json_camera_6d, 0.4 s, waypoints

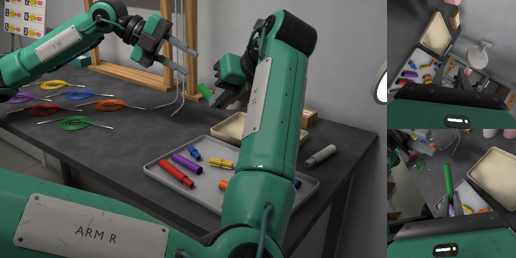R 51 -54 760, -47 43 77, 88 18 44, 12. L -12 -151 849, 86 51 0, 48 -81 -33, 34. Camera 435, -1 -89 -45
{"right": {"position": [0.051, -0.054, 0.760], "rotation": [-0.056, -0.883, 0.466, 0.880, 0.177, 0.441], "gripper": 0.012}, "left": {"position": [-0.012, -0.151, 0.849], "rotation": [0.166, -0.290, 0.942, 0.478, -0.812, -0.335], "gripper": 0.034}}

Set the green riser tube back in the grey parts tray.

{"right": {"position": [0.073, 0.003, 0.785], "rotation": [-0.390, -0.857, 0.337, 0.811, -0.147, 0.567], "gripper": 0.000}, "left": {"position": [-0.012, -0.151, 0.848], "rotation": [0.167, -0.291, 0.942, 0.478, -0.812, -0.335], "gripper": 0.034}}
